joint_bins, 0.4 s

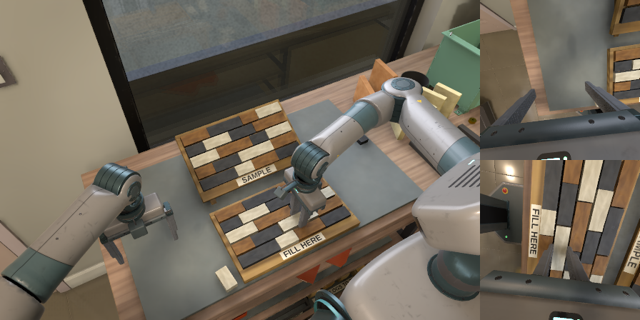R joints 83 21 -92 127 -98 91 16, 419 -30 60, 0 0 -100, 100 0 0, 33. L joints 112 69 -110 123 97 -86 -128, 480 384 155, 0 0 -100, 0 -100 0, 128. Torso joints 639. Base. Camera 13 346 957, 58 -28 -77, -45 -89 -2

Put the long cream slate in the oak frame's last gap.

128 128 128 128 128 128 128 46 128 128 128 128 128 128 128 255 128 128 128 128
